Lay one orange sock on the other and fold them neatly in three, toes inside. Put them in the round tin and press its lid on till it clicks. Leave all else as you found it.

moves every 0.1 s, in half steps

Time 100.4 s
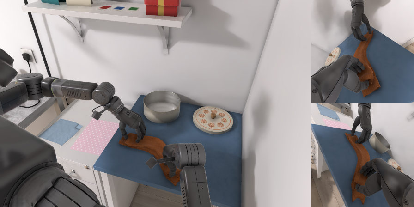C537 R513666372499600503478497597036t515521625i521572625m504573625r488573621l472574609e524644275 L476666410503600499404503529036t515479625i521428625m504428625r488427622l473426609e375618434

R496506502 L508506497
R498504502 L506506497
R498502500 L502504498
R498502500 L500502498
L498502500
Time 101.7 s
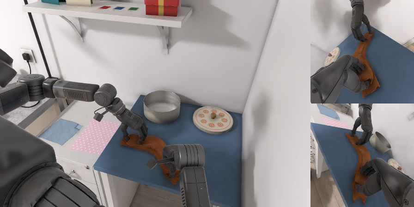C537 R513667373499600503477497597040t515520624i521575625m504574625r488576621l472577609e524645276 L478667409503600499404503529040t515480624i521425626m504425625r488424622l473422609e377619433

R500500496t500484499i500516499m500517499r500511500l501510500 L492502501t500516499i499483500m500483500r500488500l500489500
R502500496500496500500t500486499i500514499m500515499 L492502501500498500500t500516499i500485499m500485500l500493500
R501500494500496500500t500496500m500510499 L492500501t500511499i500490499m499489500r500497500
R501498494500496500500t500501501i500499501m500505500l500503500 L492500501t500508500i500495499l500499500
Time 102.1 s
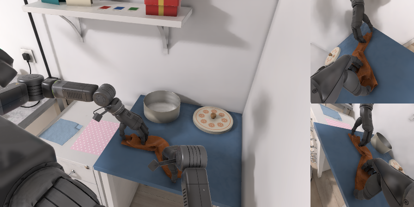C537 R513667372498600503474497597070t515506623i521591624m504591624r488585621l473586609e524644275 L477667409503600499404503528071t515495623i520408625m504409625r488415622l473413609e376619433

R499498494500496500500t500503501i500495501m500502500 L492500501i501500500m499497500
R500500496500496500500m500499501 L492502501t500503500i501506501m500501500
R500500496500496498500m500498501 L492502503t500501500i501507501m500502500
R501500494t500501500i500498500m500496501 L490502503t500499500i500506500m500503500
